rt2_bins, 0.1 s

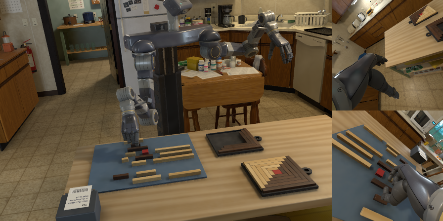R 434 -415 41, 2 4 -100, 95 -30 1, 11, tips 18 28 107, 18 65 108, 6 43 74, -10 40 66, -22 39 60. L 393 432 284, 0 0 -100, -100 0 0, 96, tips 15 12 123, 21 -106 124, 4 -106 125, -13 -107 122, -28 -104 102. Base. Camera 1614 -761 696, -85 36 -38, 42 90 -8

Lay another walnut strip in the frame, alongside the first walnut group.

0 128 128 128 128 129 128 227 128 128 128 128 128 128 128 128 128 128 128 128 128 128 128 128 128 128 128 128 128 0 128 128 128 128 128 128 128 128 128 128 128 128 128 128 128 128 128 128
